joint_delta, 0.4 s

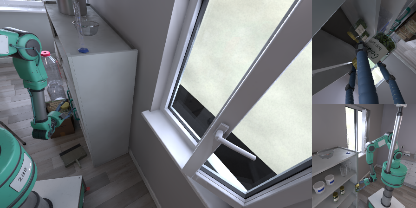R joints -68 30 77 89 -10 -94 87, 199 551 887, 20 96 -20, -4 -20 -98, 83. Torso joints 286. Camera 563 -367 1803, 26 69 -68, 97 -19 18

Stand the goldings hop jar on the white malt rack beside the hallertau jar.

R431513474473697540551460
